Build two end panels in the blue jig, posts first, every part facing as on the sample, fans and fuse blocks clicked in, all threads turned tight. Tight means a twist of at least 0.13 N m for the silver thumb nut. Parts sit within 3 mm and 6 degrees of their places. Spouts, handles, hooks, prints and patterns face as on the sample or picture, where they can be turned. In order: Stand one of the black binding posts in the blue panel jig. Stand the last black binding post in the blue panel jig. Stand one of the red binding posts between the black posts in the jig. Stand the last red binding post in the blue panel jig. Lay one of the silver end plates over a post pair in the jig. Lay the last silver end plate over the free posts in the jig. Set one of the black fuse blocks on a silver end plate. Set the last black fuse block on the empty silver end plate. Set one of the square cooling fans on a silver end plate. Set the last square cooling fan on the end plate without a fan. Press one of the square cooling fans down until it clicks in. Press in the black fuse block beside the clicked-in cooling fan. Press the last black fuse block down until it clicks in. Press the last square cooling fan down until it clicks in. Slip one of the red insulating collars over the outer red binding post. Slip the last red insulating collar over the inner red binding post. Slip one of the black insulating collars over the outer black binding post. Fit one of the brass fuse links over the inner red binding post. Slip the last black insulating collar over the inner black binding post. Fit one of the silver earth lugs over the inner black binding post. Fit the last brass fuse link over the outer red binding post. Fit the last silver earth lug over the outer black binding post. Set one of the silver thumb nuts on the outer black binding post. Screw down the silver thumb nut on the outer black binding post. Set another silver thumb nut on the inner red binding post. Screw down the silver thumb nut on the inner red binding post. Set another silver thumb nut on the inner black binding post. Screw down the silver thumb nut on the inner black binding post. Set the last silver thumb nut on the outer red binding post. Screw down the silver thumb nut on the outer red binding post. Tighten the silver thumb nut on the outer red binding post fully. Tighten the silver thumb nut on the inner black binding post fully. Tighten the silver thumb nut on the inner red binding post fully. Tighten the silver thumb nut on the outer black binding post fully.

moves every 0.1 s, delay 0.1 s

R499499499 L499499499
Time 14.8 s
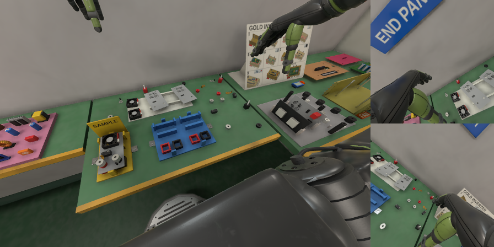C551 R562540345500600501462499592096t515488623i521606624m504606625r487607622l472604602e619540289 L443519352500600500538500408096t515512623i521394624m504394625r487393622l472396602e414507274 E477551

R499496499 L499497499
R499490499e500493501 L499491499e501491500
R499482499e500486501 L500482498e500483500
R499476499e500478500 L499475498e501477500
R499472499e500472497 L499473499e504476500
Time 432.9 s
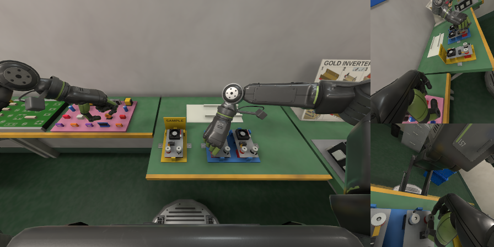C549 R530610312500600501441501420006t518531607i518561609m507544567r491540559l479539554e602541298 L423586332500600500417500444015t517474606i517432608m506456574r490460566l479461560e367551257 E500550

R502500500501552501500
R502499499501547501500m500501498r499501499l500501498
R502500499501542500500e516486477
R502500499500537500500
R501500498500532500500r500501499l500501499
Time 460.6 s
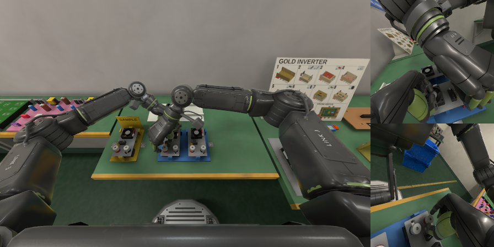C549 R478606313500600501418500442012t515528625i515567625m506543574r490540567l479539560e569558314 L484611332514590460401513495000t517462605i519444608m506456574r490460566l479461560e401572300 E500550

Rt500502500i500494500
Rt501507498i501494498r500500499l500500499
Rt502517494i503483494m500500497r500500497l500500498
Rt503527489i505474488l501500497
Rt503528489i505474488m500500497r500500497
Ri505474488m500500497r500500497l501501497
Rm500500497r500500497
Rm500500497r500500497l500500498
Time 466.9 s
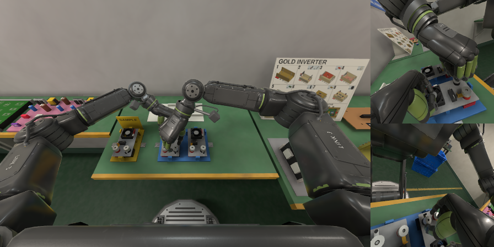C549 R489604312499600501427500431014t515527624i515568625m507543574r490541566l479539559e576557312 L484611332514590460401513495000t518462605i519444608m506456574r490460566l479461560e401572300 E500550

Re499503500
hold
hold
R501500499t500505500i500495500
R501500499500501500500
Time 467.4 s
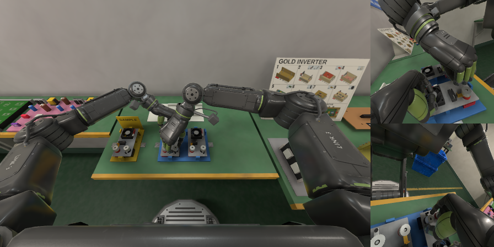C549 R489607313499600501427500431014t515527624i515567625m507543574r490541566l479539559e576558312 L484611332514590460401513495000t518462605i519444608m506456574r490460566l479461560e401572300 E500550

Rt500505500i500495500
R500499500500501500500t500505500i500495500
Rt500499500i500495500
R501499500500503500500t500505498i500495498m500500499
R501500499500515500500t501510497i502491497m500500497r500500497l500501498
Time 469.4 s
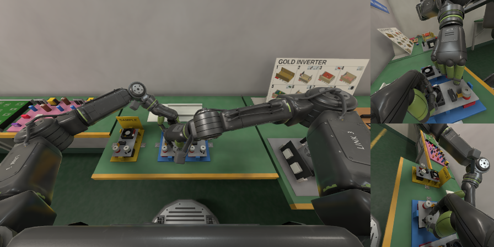C549 R489607313499600501417499555006t515532624i516561625m507545563r490542557l478541551e586553309 L484611332514590460401513495000t518462605i519444608m506456574r490460566l479461560e401572301 E500550

R500499500500497500500t500498500i500502500
R501499500500494500500t500496500i500504500
R501500499500481499500i500504500
R501500499500468499500e505485498 Le501503500
R500499499500464500500m500500505r499499504l500500503
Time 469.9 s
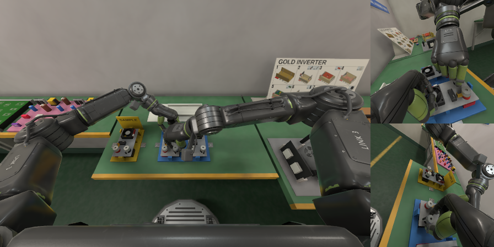C549 R489607313500600501407500536012t514527625i516565625m507544563r491542557l478541551e587552308 L484611332514590460401513495000t518462605i519444608m506456574r490460566l479461560e401572301 E500550

R500498500500463501500i499501500m500500506l500499503 Lt497504503
R501499500500462500500m499500508l500498506
R501500499500461500500r500499505l500499503
R500500498500460500500m499500505r500499505l500500503
R500499498500459500500m500500502l501500502e475514509
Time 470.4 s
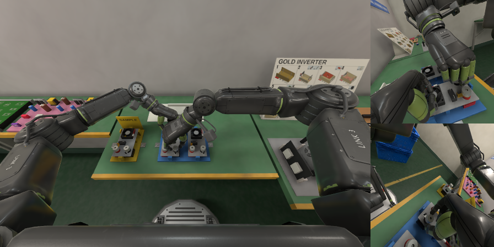C549 R489607313500600501405500468013t514527624i515567625m506543571r490540563l478540556e585551309 L484611332514590460401513495000t518462605i519444608m506456574r490460566l479461560e401572301 E500550

R500499499500467500500m500500502r500500502
R500499499500484501500
Rl500500501
Lt496504504
hold
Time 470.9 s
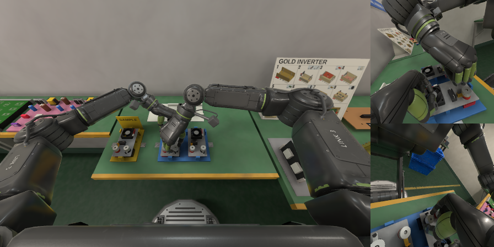C549 R489607313499600501423500436013t514527624i515567625m506543574r490540566l479540558e578556312 L484611332514590460401513495000t518462605i519444608m506456574r490460566l479461560e401572300 E500550

R501499500t501506500i501495500l500499501
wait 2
Rt500499500i500495500
Rt500507498i500494498
Rt501518494i502484494m500500498r500501498l501501498
Rt503528489i504476489m500500497r500500497
R501499499500499500500t504529488i505475489m500500497l501501497
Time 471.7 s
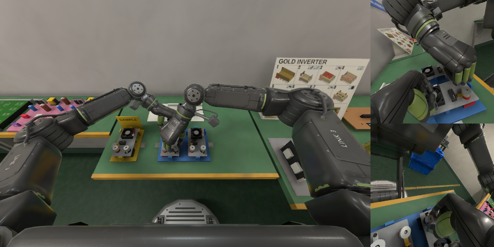C549 R489607313499600501423500436007t515531624i515561625m506543574r490540565l478539559e578556312 L484611332514590460401513495000t518462606i519444608m506456574r490460566l479461560e401572300 E500550

R501499499t504525491i504478491m500500497r500500497
Rt503520493i503481493m500500497r500500497l501500498
Rt504523492i504479492m500500497l500500498
Rt504526490i504476490m500500497r500500497l500500498
Rt504527489i505475489m500500497l500500498
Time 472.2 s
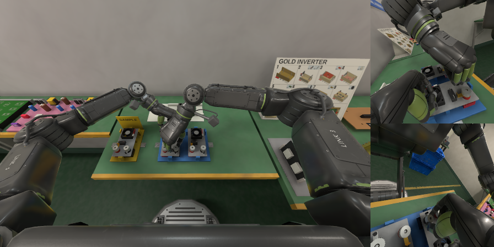C549 R489607313499600501424500435005t514532624i516561625m506543568r490540561l479540555e577556312 L484611332514590460401513495000t518462606i519444608m506456574r490460566l479461560e401572300 E500550

R501499498500503500500m500500497r500501497l500501498
R501499499500509500500t507527489m500500497l500501498
R501499500500513500500 Lt497505503
R501499500500515500500t505524491i504479491m500501498r500501498l500501498e510491497
R501499500500515500500t502516495i502487495
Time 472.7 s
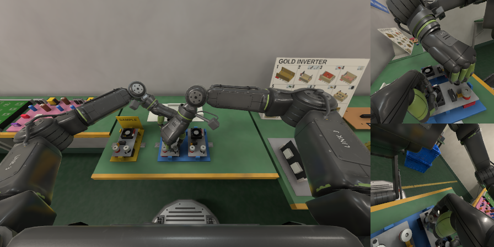C549 R489607313499600501417500444005t515532624i516560625m506544564r490541558l478541552e580555311 L484611332514590460401513495000t518462606i519444608m506456574r490460566l479461560e401572300 E500550

R501499500500514500500t502514496i502489496 Lt496505503
R501499499500514500500t502512497i502490497m500501499r499502499
R500499499501514500500
R500499499500515500500i502488496
R500499500500515501500
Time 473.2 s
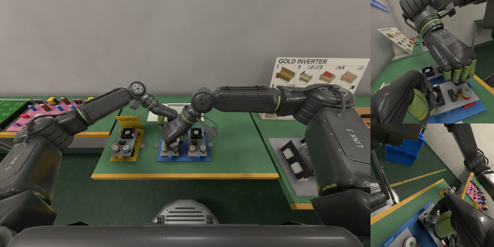C549 R489606313500600501405500468007t515532624i516562625m506545563r490543556l478542551e584551309 L484611332514590460401513495000t518462606i519444608m506456574r490460566l479461560e401572300 E500550

R500499500500514501500
R500499499500514500500
R500499499500514500500
R500499500500514500500
R500499500500515500500 Lt497504502
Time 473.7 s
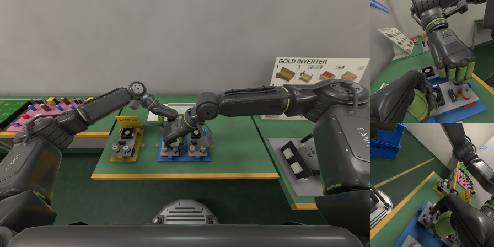C549 R489606313499600501400499497007t515532625i516561625m506545562r490543556l478542551e587547308 L484611332514590460401513495000t518462606i519444608m506456574r490460566l479461560e401572301 E500550

R500499499500515500500e502491499
R500499499500511500500
Lt497503502
R500499500t503515495i501488496 Lt497503503
Rt504518494i502485495
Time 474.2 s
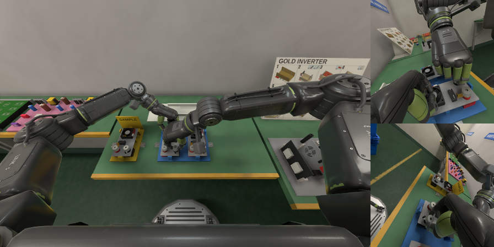C549 R489606313500600501401500515007t514531625i516561625m506545562r490543556l478542551e587544308 L484611332514590460401513495000t518462605i519444608m506456574r490460566l479461560e401572301 E500550

Rt504520493i502483494
R500499500500504501500t504524491i503479492
R500499500500510501500t505527489i504476490
R500499500501514500500t505528488i505476489
R500499500500515500500
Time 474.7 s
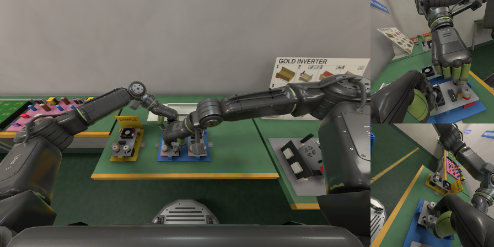C549 R489606313499600501402499521006t515532624i516561625m506545562r490543556l478542551e588544308 L484611332514590460401513495000t518462605i519444608m506456574r490460566l479461560e401572301 E500550

R500499500500512500500
Rt505527489
R500498500501502500500 Lt497503503
hold
R500499500
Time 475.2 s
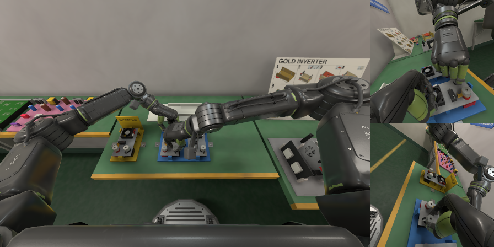C549 R489606313499600501407499537006t515532624i516560625m506545562r490543556l478542551e587545308 L484611332514590460401513495000t518462605i519444608m506456574r490460566l479461560e401572301 E500550

Lt496503503
R500499500500503500500
R500498500500509500500
R500498500500513500500
R500499500500514500500
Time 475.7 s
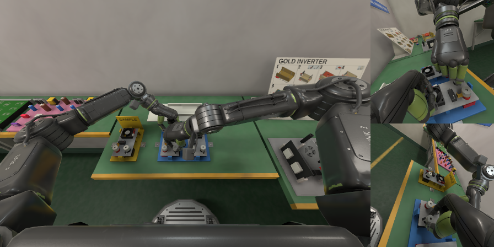C549 R489606313499600501409499542006t515532624i516560625m506545562r490543556l478542551e587546308 L484611332514590460401513495000t517462605i519444608m506456574r490460566l479461560e401572301 E500550

R500499500500511500500 Lt497503503
R500498500500506500500 Lt497503504
Re499496501
hold
hold
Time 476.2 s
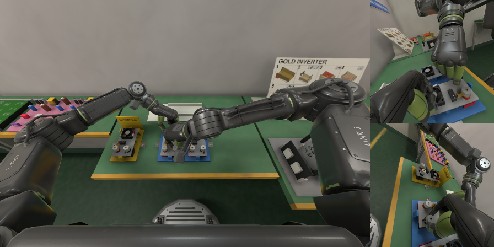C549 R489608313500600501417499555006t514532624i516560625m506545562r490543556l478542551e585548309 L484612332514590460401513495000t517462606i519444608m506456574r490460566l479461560e401572300 E500550

hold
Lt496503503
Rt503515496i502488496
R500499500500498500500t499500500i500499500
R500499500500497500500t500498500i500502500
R501499500500497500500t500497500i500504500
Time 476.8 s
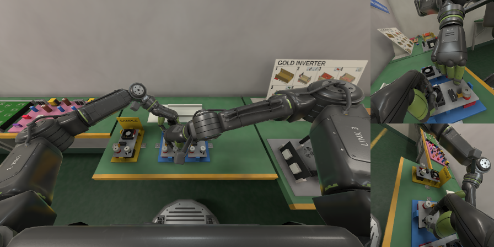C549 R489608313500600501416499554008t514530625i516561625m506545562r490543556l478542551e585548309 L484613332514590460401513495000t518462606i519444608m506456574r490460566l479461560e401573301 E500550

R501500499500489500500t501498500i500504500
R501500499500476500500t500498499e505486497 Lt496504502
R501500499500467500500t501498499i500501500m500499503r500499502l500499501
R501499500500466500500t501499500i500501500m500499506r501496503l501497503
R501499500500466500500m500500507r500499505l500499504
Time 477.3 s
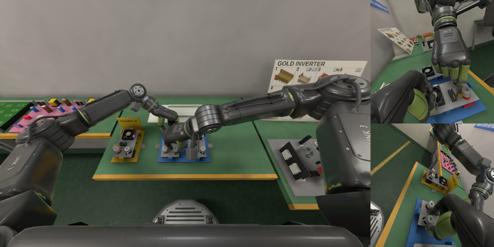C549 R489609313500600501403500525013t514527624i516565625m506545563r490543556l478542551e587544308 L484613332514590460401513495000t518462606i519444608m506456574r490460566l479461560e401573300 E500550

R500498499501464500500i499501500m500500503r500499504l501499503e496527503
R500499498500461500500m500498504r500500507l500501504
R501500498499458500500m500499504r500499505l501499504
R501499499500457501500m500500505r500500504l501499504
R500499499500465501500m500500502
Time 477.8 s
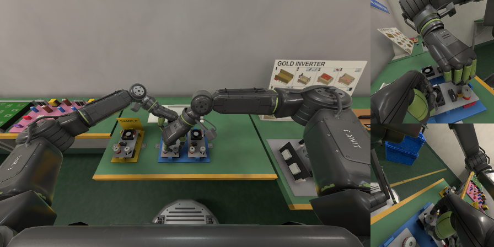C549 R489609313500600501409501459013t515526624i515566625m507543571r490540564l478540557e582554310 L484613332514590460401513495000t518462605i519444608m506456574r490460566l479461560e401573300 E500550

R500499499500481500500m500500502r500500501
Ri500500501
hold
hold
hold
